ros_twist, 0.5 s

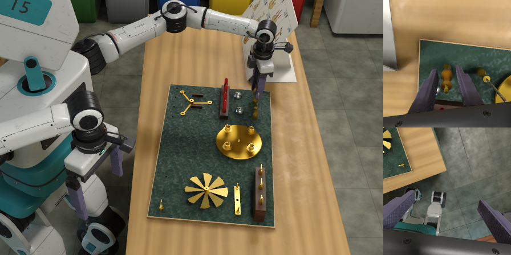R 398 -188 1197, 0 0 -100, 0 -100 0, 128. L 491 597 928, 0 1 -100, 61 -79 -1, 36. Base. Camera 888 -716 2137, -31 62 -72, 88 47 2

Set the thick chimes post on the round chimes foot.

right_twist: {linear: {x: 0.000, y: 0.000, z: 0.000}, angular: {x: 0.00, y: 0.00, z: 0.00}}
right_gripper: {position: 0.128}
left_twist: {linear: {x: -0.003, y: -0.004, z: 0.043}, angular: {x: 0.00, y: 0.00, z: 0.03}}
left_gripper: {position: 0.000}
cmd_vel: {linear: {x: 0.000, y: 0.000}, angular: {z: 0.000}}
